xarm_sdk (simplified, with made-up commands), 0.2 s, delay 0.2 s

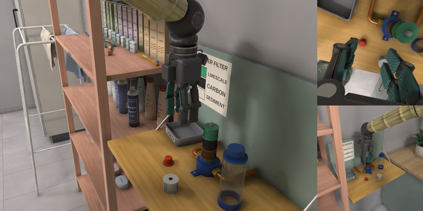R 806 -441 165, 1 0 -100, -11 -99 0, 54. Camera 403 -951 482, 50 76 -42, 84 -55 0
arm.set_servo_cartesian([806.3, -441.1, 165.1, -179.9, -0.3, -6.3])
arm.set_gripper_position(407)

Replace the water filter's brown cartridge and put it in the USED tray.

arm.set_servo_cartesian([853.4, -494.0, 169.4, -179.9, -0.1, -6.3])
